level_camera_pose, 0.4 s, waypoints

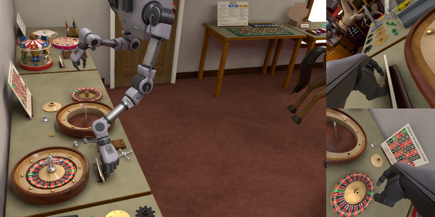R -458 848 1898, 14 93 35, -75 33 -57, 10, tips 15 29 124, 22 64 126, 5 44 74, -11 40 66, -27 38 59. L -181 1058 1162, 1 100 -2, -57 3 82, 16, tips 14 -24 124, 22 -68 125, 5 -44 74, -11 -40 66, -27 -38 59. Base. Camera 1078, 4 50 86, 100 -9 0
R386712724514593535425533443010t500500500i500500500m500500500r500500500l500500500 L455764540501600498443503582016t500500500i500500500m500500500r500500500l500500500 B500500500

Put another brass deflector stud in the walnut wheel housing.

R385712724514593535425533443010i501500500 L455766540501600498443503582017t501501500m500500499
